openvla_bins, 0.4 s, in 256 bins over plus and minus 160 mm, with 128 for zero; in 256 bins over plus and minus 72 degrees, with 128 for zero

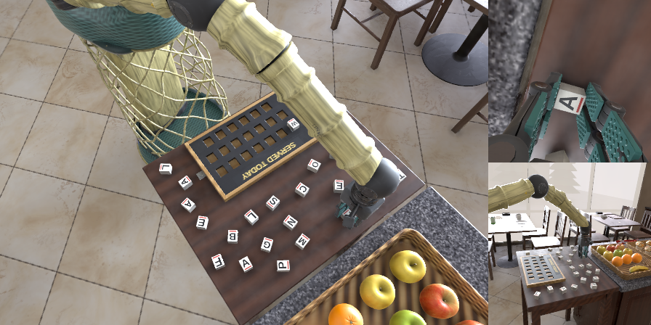R 281 138 894, 4 46 88, -63 -68 39, 31. Base. Camera 1768, -4 -46 -89

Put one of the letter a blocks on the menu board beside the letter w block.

128 126 124 128 128 128 47 128 128 128
